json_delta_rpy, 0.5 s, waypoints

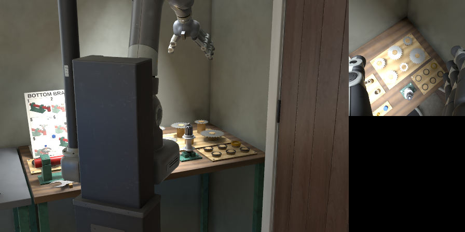R 718 71 440, 58 6 -81, 11 -99 0, 152, tips 0 -92 176, 30 90 178, 0 90 178, -30 90 178. Base. Camera -1137 -600 683, 89 36 -26, 37 -93 -1

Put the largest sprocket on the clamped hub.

{"arm": {"position": {"x": 0.5, "y": -0.5, "z": -126.5}, "index": {"index_x": 0.0, "index_y": -0.1, "index_z": 0.0}, "middle": {"middle_x": 0.0, "middle_y": -0.1, "middle_z": 0.0}, "ring": {"ring_x": 0.0, "ring_y": -0.1, "ring_z": 0.0}}, "base": {"forward": -0.1, "left": 0.0, "turn_left": 0.0}}
